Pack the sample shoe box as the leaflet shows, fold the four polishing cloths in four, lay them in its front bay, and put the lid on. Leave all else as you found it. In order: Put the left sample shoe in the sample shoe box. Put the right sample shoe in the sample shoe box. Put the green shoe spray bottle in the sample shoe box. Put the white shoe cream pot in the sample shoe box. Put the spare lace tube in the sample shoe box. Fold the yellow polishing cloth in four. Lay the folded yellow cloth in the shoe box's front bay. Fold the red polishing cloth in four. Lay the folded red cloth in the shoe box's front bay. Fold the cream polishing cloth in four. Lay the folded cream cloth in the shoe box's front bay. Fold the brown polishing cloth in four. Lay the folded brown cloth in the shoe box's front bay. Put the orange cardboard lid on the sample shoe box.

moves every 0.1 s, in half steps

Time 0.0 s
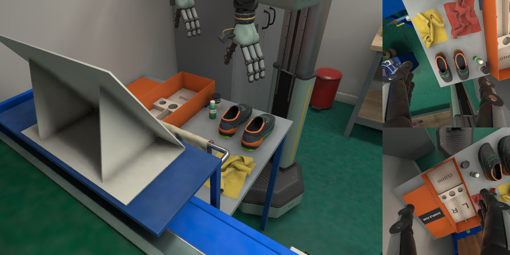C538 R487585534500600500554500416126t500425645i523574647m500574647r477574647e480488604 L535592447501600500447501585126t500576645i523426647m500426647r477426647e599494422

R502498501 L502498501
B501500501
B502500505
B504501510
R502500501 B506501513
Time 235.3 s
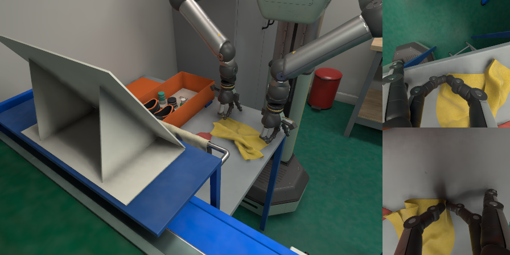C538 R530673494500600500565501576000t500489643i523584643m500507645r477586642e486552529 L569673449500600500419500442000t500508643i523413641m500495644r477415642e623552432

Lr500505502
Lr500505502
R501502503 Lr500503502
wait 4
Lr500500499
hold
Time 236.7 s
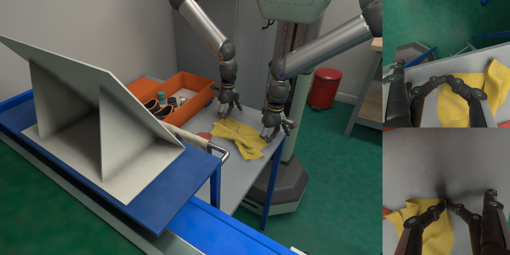C538 R530672495500600500565500576000t500489643i523584643m500507645r477587642e485552530 L570672449500600500418500443000t500509643i523413641m500495644r477421645e623552431

R501484503 L501484503
R501482503 L501482503t500495498r500501500
R501484503 L501480503
R501486503 L502482501t500502502i500484488m500496503r500475484
R502490501 Lt500499502m500500503
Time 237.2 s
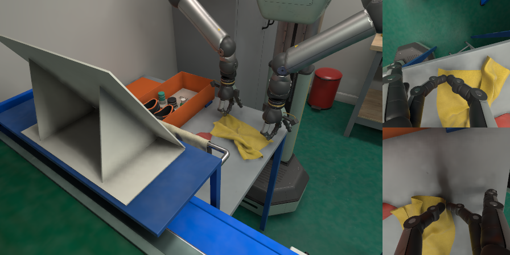C538 R530668495500600500566500575000t500489643i523584643m500507645r477587642e484549530 L570668449500600500418500443000t500510644i523406636m500494646r477409638e624549431

L501496503t500498501m500501502
Lm500501500
Lt500497499i500499499m500505498r500499499
Lm500504498
Lt500499499m500502499r500500499
L502500505t500503500i500499499m500497500r500499499
L501500507t500501500m500499500
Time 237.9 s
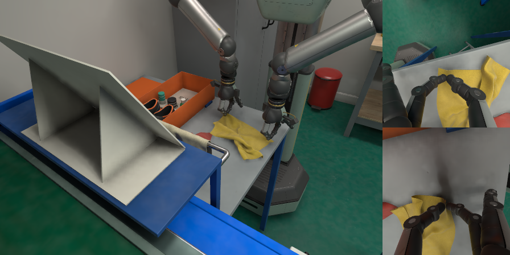C538 R531668495500600500566500575000t500489643i523584643m500507645r477587641e484549530 L570668449500600500418500443000t500509645i523398630m500493647r477398630e624549431

L500500509500502500500t500503500m500497500
L500500509t500500499m500499500
L501500507t500503500m500496500
L500502504500502500500t500501500m500499500
L500502504t500503501m500496500
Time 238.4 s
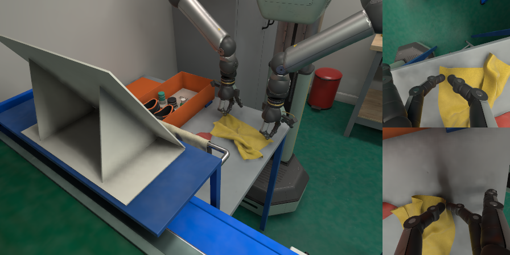C538 R531668495500600500566500575000t500489643i523584643m500507645r477587641e484549530 L570668451500600500417500444004t500512645i523397629m500490647r477397629e624549431

L501504503t500506500m500494500
L501508503t500509500m500491500
L502512501t500510500m500490500
L502512501
L502510501499500502500
